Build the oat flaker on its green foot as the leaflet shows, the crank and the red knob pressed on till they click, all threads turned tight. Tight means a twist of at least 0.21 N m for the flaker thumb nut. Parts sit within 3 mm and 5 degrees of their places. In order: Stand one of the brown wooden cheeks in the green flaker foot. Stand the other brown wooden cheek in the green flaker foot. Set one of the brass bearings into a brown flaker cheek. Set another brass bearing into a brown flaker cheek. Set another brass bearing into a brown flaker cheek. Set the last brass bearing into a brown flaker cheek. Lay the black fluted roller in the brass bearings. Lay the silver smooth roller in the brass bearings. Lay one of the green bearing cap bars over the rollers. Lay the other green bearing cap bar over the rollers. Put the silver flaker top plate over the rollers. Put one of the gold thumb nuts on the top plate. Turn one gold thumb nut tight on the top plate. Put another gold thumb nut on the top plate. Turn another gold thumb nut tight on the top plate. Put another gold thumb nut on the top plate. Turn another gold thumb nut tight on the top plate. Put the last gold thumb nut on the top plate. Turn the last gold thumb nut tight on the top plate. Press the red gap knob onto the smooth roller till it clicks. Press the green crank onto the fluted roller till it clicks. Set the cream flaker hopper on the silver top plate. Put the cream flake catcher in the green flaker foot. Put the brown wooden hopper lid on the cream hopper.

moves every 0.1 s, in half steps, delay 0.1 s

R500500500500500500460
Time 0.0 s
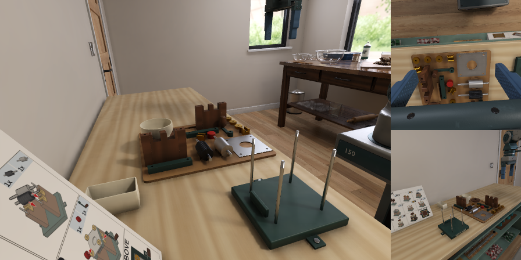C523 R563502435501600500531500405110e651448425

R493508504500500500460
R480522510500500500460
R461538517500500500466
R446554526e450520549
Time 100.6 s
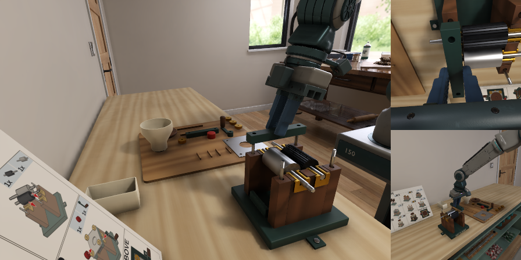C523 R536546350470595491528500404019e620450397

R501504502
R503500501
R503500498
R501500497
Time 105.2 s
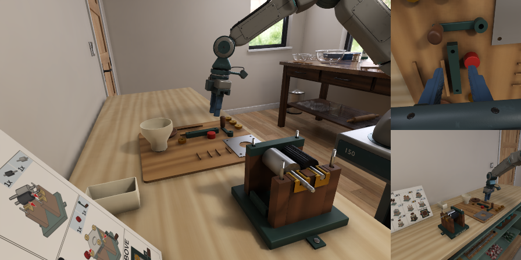C523 R510565439484599495529499404034e599468434

hold
hold
hold
R482512494500500500492
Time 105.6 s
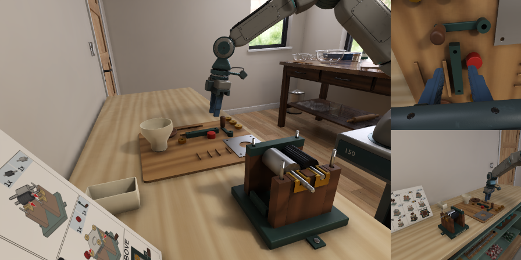C523 R510565439484599495529500404034e599468434

R466524490
R450540486e454542509
R449546484
R461546489500500500500
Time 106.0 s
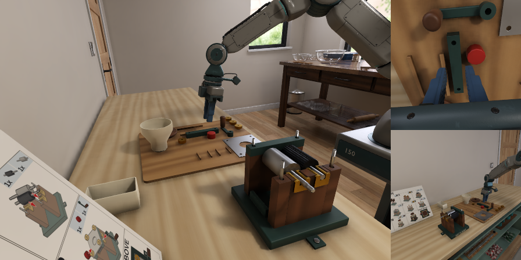C523 R501573437485599495529500404026e591476435

R476540491
R488534496
R495528499
R498518501
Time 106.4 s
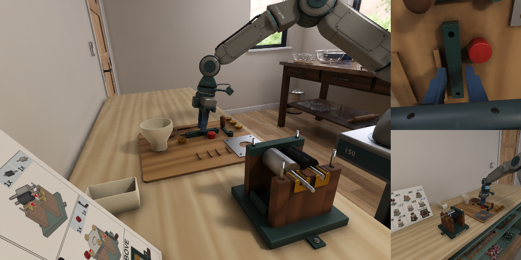C523 R498580435485599495529500404026e586481435

hold
hold
R500498500500500500483
hold
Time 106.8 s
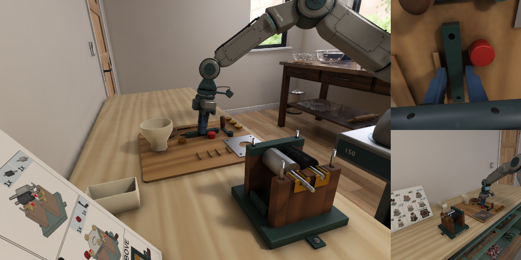C523 R498581435485599495529500404022e586481435

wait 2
R500496500
R500476500
R501452497
R506434491
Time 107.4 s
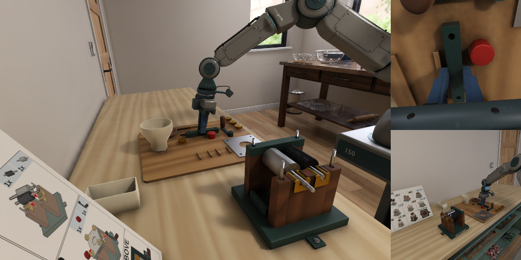C523 R498578435485599495529500404019e587479435

R513430478
R529432443
R545438405
R556444384
